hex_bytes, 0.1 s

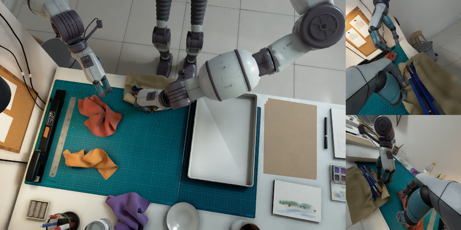R -262 935 413, 8 99 -8, 36 -11 -92, 41, tips 21 27 153, 30 88 154, 6 88 154. L -83 1016 349, 0 100 0, 99 0 -13, 7, tips 23 -47 151, 30 -73 153, 6 -77 153. Base. Camera 1038, 1 96 29, 100 -1 0

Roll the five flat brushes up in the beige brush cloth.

800800800800800800A95800800800800800800800800800800800800800800800F938017F0801800812801800800800800800800
